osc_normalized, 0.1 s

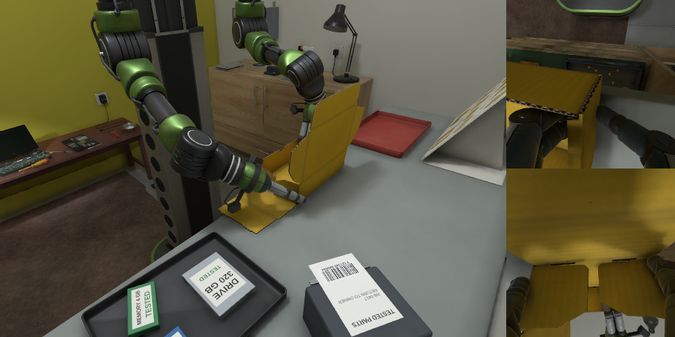R 429 -98 28, -2 77 -64, -100 -2 0, 126, tips 0 -75 146, 12 68 149, -12 79 144. L 393 126 28, 13 -22 -97, 4 97 -22, 4, tips 0 12 143, 12 -9 144, -12 -9 144. Base. Camera 794 -556 435, -59 62 -52, 74 68 -3

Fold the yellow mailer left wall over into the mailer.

[0.000, 0.000, 0.000, 0.000, 0.000, 0.000, -1.00, 0.000, -0.011, -0.011, 0.000, 0.024, -0.017, 0.000, 0.007, -0.008, 0.000, 0.000, 0.000, 0.000, 0.000, 0.000, 1.00, 0.000, 0.009, 0.006, 0.000, -0.007, 0.003, 0.000, -0.007, 0.003, 0.000, 0.000, 0.000]
